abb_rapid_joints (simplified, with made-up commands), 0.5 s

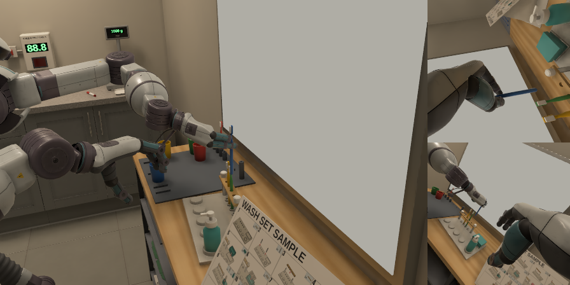R joints -33 77 71 132 94 -37 -2, 567 -375 347, 39 25 -89, 76 46 46, 85, tips 21 5 153, 33 111 155, 9 111 154. L joints 122 31 -104 109 12 -53 23, 845 -52 288, 88 23 -42, -29 95 -9, 0, tips 22 -44 153, 25 -69 155, 9 -56 79. Torso joints 439. Base. Camera 613 -1239 762, 14 92 -36, 98 -17 -5
T_ROB_R: MoveAbsJ [-33.2,76.9,70.6,131.9,94.3,-37.0,-2.5], v10, fine, tool0;
T_ROB_R: g_MoveTo 85.5;
T_ROB_R: Set_thumb [21.5,4.9,153.4];
T_ROB_R: Set_index [33.4,110.6,154.5];
T_ROB_R: Set_middle [8.6,110.8,154.1];
T_ROB_L: MoveAbsJ [122.5,30.9,-103.8,109.4,12.3,-52.5,22.5], v10, fine, tool0;
T_ROB_L: g_MoveTo 0.0;
T_ROB_L: Set_thumb [21.8,-44.3,153.3];
T_ROB_L: Set_index [25.4,-68.6,155.5];
T_ROB_L: Set_middle [8.8,-56.1,78.6];
Set_torso [438.9];
Set_base [0.0,0.0,0.0];

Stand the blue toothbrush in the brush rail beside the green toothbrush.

T_ROB_R: g_MoveTo 85.4;
T_ROB_R: Set_index [33.5,111.0,154.6];
T_ROB_R: Set_middle [8.5,111.6,154.1];
T_ROB_L: MoveAbsJ [116.3,30.5,-104.5,107.7,4.5,-51.7,25.2], v150, fine, tool0;
T_ROB_L: g_MoveTo 0.6;
T_ROB_L: Set_thumb [27.8,-61.3,148.3];
T_ROB_L: Set_index [27.7,-51.4,149.1];
T_ROB_L: Set_middle [8.8,-56.2,78.5];
Set_base [0.1,0.1,0.0];
